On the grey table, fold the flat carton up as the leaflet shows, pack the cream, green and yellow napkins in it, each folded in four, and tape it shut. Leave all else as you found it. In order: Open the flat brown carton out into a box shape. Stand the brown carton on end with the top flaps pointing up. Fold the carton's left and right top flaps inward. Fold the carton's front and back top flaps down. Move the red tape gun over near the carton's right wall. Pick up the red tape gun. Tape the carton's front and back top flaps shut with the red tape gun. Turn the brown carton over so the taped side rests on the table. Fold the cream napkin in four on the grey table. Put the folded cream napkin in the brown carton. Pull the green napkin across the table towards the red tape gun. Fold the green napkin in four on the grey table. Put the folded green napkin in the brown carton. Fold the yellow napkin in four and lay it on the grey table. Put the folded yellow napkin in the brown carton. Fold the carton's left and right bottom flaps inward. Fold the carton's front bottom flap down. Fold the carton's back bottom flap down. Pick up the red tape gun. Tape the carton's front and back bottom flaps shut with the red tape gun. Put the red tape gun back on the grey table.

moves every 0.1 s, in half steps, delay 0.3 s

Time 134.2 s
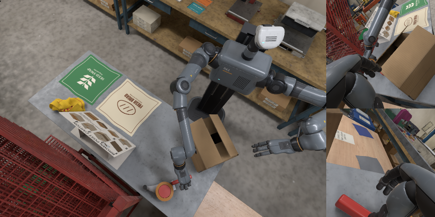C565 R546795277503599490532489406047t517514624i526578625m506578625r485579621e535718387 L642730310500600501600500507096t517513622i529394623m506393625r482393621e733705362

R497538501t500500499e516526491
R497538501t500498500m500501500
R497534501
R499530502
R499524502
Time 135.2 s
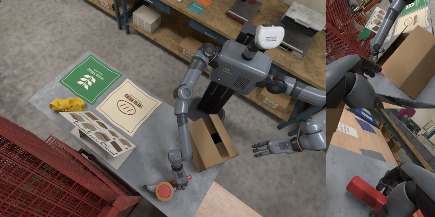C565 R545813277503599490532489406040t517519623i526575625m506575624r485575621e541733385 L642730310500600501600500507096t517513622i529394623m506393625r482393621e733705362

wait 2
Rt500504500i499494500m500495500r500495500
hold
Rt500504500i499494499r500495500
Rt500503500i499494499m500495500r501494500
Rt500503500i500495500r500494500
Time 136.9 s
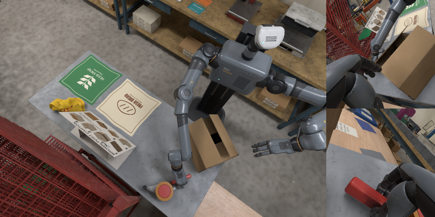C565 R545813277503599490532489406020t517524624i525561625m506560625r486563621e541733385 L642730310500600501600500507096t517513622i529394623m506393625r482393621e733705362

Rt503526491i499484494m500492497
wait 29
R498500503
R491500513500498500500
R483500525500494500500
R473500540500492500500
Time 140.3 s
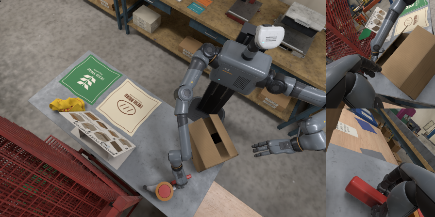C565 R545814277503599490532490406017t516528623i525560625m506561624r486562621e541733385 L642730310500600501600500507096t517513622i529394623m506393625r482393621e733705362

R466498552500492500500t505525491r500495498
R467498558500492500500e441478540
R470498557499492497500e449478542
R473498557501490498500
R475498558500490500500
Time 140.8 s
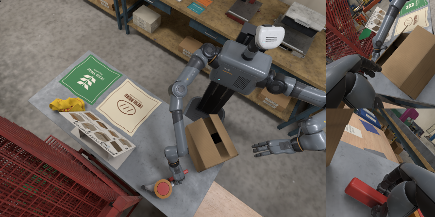C565 R539814286503599490539490408017t516528623i525560624m506562624r486563621e528729393 L642730310500600501600500507096t517513622i529394623m506393625r482393621e733705362

R478498560500490500500
R480498561500490500500
R481498560500490500500
R484498559501490498500
R487498561501488498500
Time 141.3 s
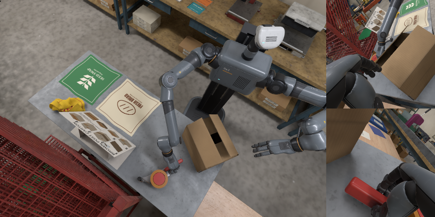C565 R533814302504599490547490412017t516528623i525560625m506562624r486563621e516725406 L642730309500600501600500507096t517513622i529394623m506393625r482393621e733704362

R488498563500488500500e474488548
R490498561500490500500
R490496561500490500500
R490498564501490498500
R491498562501492498500
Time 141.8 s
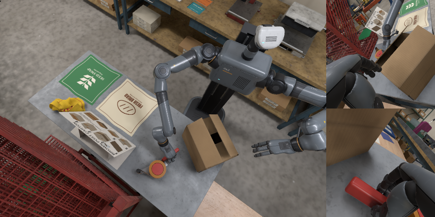C565 R528814318505599491557490418017t517528623i525560625m506562624r486563621e508723419 L642730310500600501600500507096t517513622i529394623m506393625r482393621e733705362

R493500563500492500500
R496498563498492499500
R497498564500490500500e490488546
R498498562500490500500e492484543
R502496560501492498500
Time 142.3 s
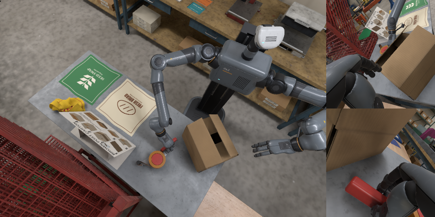C565 R526814335506599492564490424017t517528623i525560625m506561624r486563621e504722433 L642730310500600501600500507096t517513622i529394623m506393625r482393621e733705362

R507498563501494498500
R510498563500494500500
R511498561
R514498561500498500500
R517498560500498500500
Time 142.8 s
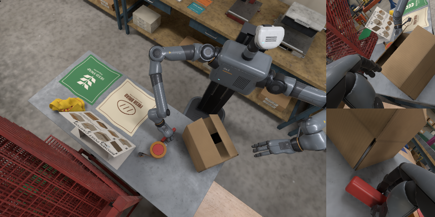C565 R526814352507599493569490429017t517528623i525560625m506561624r486562621e502718445 L642730310500600501600500507096t517513622i529394623m506393625r482393621e733705362

R522498559
R526498557499498497500
R529498556499500497500e507476532
R530498555500502500500e508474537
R531498553e509480536
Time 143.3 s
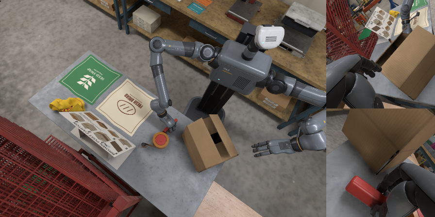C565 R531813368507599492571490430017t517528623i525560625m506561624r486562621e503713457 L642730310500600501600500507096t517513622i529394623m506393625r482393621e733705362

R533500554500502500500
R530498545
R524498536500502500500
R517498524
R512498518501502498500
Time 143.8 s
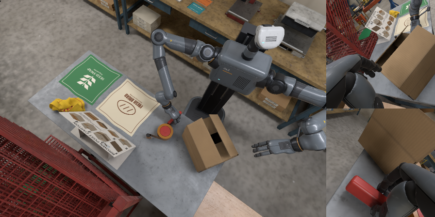C565 R539813383507599492570490430017t517528623i525560625m506561624r486562621e505708466 L642730310500600501600500507096t517513622i529394623m506393625r482393621e733705362

hold
hold
hold
hold
hold
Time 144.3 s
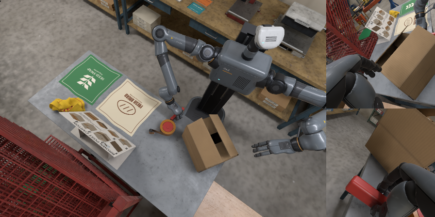C565 R542813388507599493569490429017t517528623i525560625m506561624r486562621e506707469 L642730310500600501600500507096t517513622i529394623m506393625r482393621e733705362

B494500500
B480500500
B464500500
Rt503525492r500498499 B454500499
B452500499
R504498505 B459500499
L497504493500500500500 B473500499
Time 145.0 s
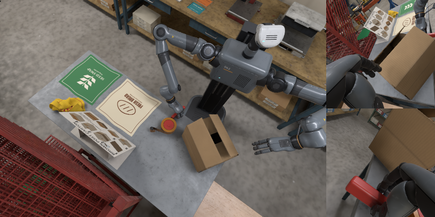C565 R545814393508599493569490429017t517528623i525560625m506561624r486561620e510707476 L645731315500600501600499507096t517513622i529394623m506393625r482393621e737705369

R497502491
hold
R496500492
hold
R502496504497500501500
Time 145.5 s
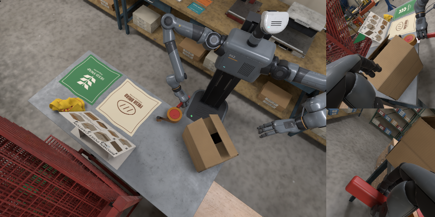C565 R554813412507599493569490428017t517528623i525560625m506561625r486562620e518707492 L654729333500600500600500507096t517513622i529394623m506393625r482393621e745704385

hold
hold
hold
hold
hold
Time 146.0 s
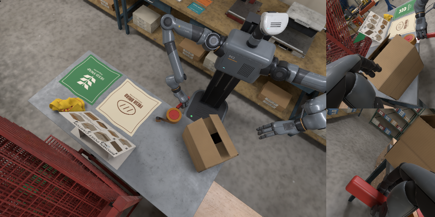C565 R553813411507599492569489429017t517528623i525560625m506561625r486562620e517707492 L653729333500600500600500507096t517513622i529394623m506393625r482393621e744704385

hold
hold
hold
hold
hold
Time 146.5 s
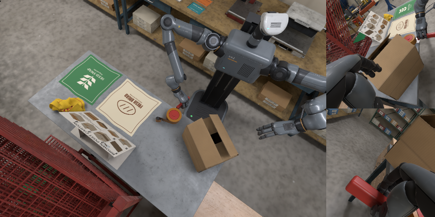C565 R553813411507599492569490429017t517528623i525560625m506561625r486562620e517707492 L653730332500600500600500507096t517513622i529394623m506393625r482393621e744704385

hold
hold
hold
hold
hold
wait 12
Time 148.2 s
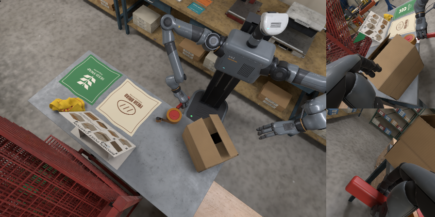C565 R553813411507599492569490429017t517528623i525560625m506561625r486562620e517707492 L653730332500600500600500507096t517513622i529394623m506393625r482393621e744704385

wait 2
R500500500500500500500t501517495i499489496m500495497r500499500
R500502500t500504499i500497499m500499499
Rt500499500i500501500m500501500r500501500
Rt500499500i500501500m500501500r500502500
Rt500499500i500502500m500502500r500503500
Rt500498500i500502500m500503500r500503500
Rt500494500i501508500m500507500r499507500
Rt500490500i501513500m500512500r499511500
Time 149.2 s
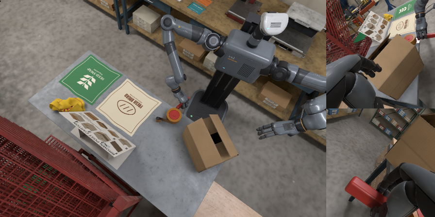C565 R553814411507599492569490429021t517525624i525563625m506563624r486564621e517707492 L653730332500600500600500507096t517513622i529394623m506393625r482393621e744704385

R501502503498500499500t500486500i502517500m500515500r499512501
R502506504496500495500t500484500i502517500m500517500r499514501
R503512507493500493500t500483500i502517500m500518500r499516501
R504518505491500492500t500483500i502517500m500518500r498517500
R504518505491500492500t500487500i501513500m500514500r499516499
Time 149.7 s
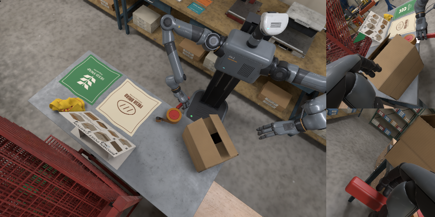C565 R554814411509599491569487429054t517511624i527581625m506580625r485579622e517707492 L653730332500600500600500507096t517513622i529394623m506393625r482393621e744704385

R507518505491500492500t500494500r499510499
R507518505490500490500
R508516503490500490500
R507516500490500490500e499530509
R507516500490500490500e502542518
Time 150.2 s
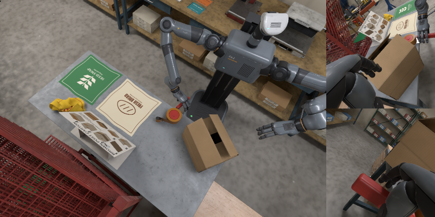C565 R555818412516597483568477430090t517493624i528599625m506600625r483600621e517711492 L653730332500600500600500507096t517513622i529394623m506393625r482393621e744704385

R511516502491500489500e507546529
R509514501490502490500e511546530
R510514500490502490500e510544528
R510514500490500490500e509542518
R508512498491500492500e509536516
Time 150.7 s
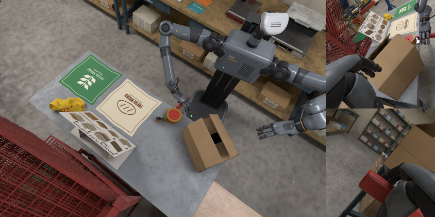C565 R558823412526593473565463433090t517494624i528599625m506600625r483600621e518723497 L653730332500600500600500507096t517513622i529394623m506393625r482393621e744704385

R506510499493500493500e508530513
R506506499495500497500e506520509
R506502499497500498500e504512508
R503502499e504510505
hold
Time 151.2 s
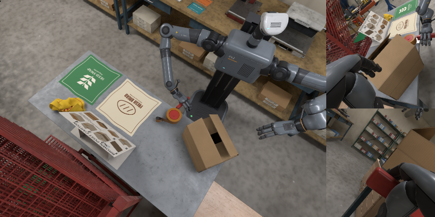C565 R560826411532589467562454436089t517494624i528599625m506600625r483600621e520731501 L653730332500600500600500507096t517513622i529394623m506393625r482393621e744704385

hold
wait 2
Rm500491500r501493501
Ri499489502m500489500r501489501
Rm500492502r501489501
Ri499489502m500489499r501489500
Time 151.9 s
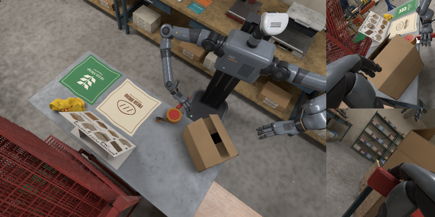C565 R561826411533588466561453436089t517494624i528599625m506600625r483600621e520733502 L653730332500600500600500507096t517513622i529394623m506393625r482393621e744704385

Ri499489501m500489499r501489500
Ri499489501m500489499r501489499
Ri499489500m500489498r501489499
Ri499489500m500489498r501489498
Ri499489499m500490497r501490498
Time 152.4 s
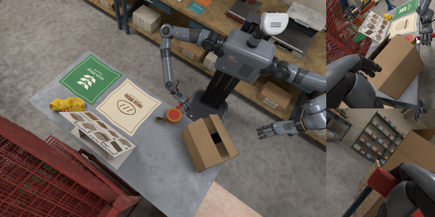C565 R561826411533588466561453436074t517494624i527586628m506583624r484584622e520733502 L653730332500600500600500507096t517513622i529394623m506393625r482393621e744704385

Ri499489499m500490497r501490497
Ri499489498m500490496r501490497
Ri499489498m500490496r501490496
Ri499489497m500491495r501490496
Ri499489497m500491495r501491496
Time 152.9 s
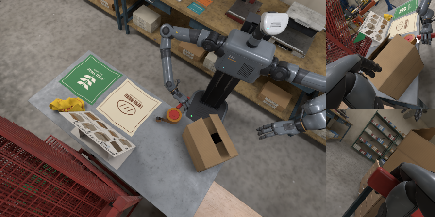C565 R561826411533588466561453436057t517494624i525568627m506567621r486567619e520733502 L653730332500600500600500507096t517513622i529394623m506393625r482393621e744704385

Ri499489496m500491495r501491495
Ri499491496m500492494r501491495
Ri500496498m500492494r501492494
Ri500498499m500492494r501492494
Ri500499499m500493494r501492494
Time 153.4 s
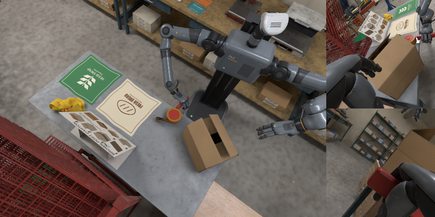C565 R561826411532588466561453436041t517494624i524551623m506552614r487552613e520733502 L653730332500600500600500507096t517513622i529394623m506393625r482393621e744704385

Rm500493493r501493493
Ri500499499m500494493r500493493
Ri500499499m500494493r500494493
Ri500499498m500495493r500494493
Ri500499498m500497494r500496494
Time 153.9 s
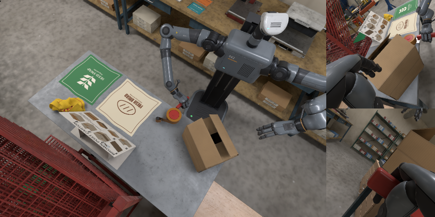C565 R561826411532588466561453436032t517494624i523545620m506539603r488538602e520733502 L653730332500600500600500507096t517513622i529394623m506393625r482393621e744704385

Ri500498498m500498495r500497494
Ri500497497m500500496r500497494
Rm500500497r500497494
Ri500498498m500500497r500497494
Ri500498498m500500497r500499495
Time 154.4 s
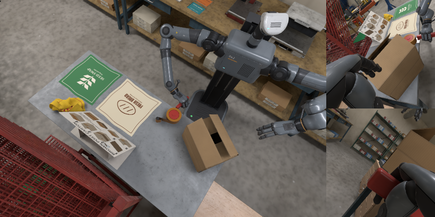C565 R561826411533588466561453436028t517494624i523543617m506533593r488531592e520733502 L653730332500600500600500507096t517513622i529394623m506393625r482393621e744704385

Ri500498497m500501497r500501498
Rr500503500
Ri500498498m500501498r500505501
Ri500498497m500500497r500505501
Rm500500496r500504500
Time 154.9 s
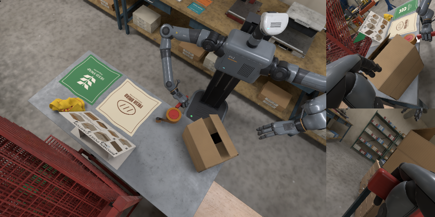C565 R561826411533588466561453436026t517494624i523539613m506534588r488529585e520733502 L653730332500600500600500507096t517513622i529394623m506393625r482393621e744704385

Ri500499497r500501498
Ri500499497m500499498r500498495
Ri500498497m500498501r500497497
Ri500498497m500499503r500496497
Ri500498497m500500504r500496497
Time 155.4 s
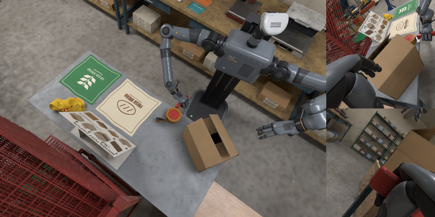C565 R561826411533588466561453436025t517494624i523536608m506534585r488534585e520733502 L653730332500600500600500507096t517513622i529394623m506393625r482393621e744704385

Ri500499497m500501502r500496497
Ri500499497m500501500
Ri500499497r500500499
Ri500499497r500503500
Ri500499497r500505501
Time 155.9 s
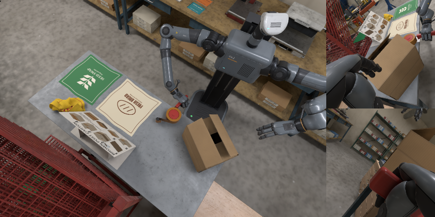C565 R561826411533588466561453436024t517494624i523534603m506533588r488529582e520733502 L653730332500600500600500507096t517513622i529394623m506393625r482393621e744704385

Ri500499497r500505501
Ri500499497r500504502
Ri500500497r500502501
Ri500500497r500498500
Ri500500497r500495499
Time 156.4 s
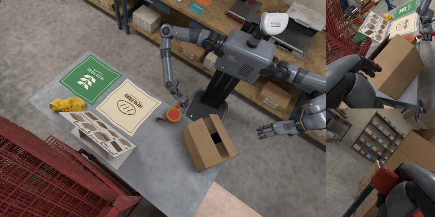C565 R561826411533588466561453436023t517494624i523532598m506534587r488534583e520733502 L653730332500600500600500507096t517513622i529394623m506393625r482393621e744704385

Ri500500497
Ri500500497r500495498
Ri500500497r500497496
Ri500500497r500499495
Ri500500497r500501498
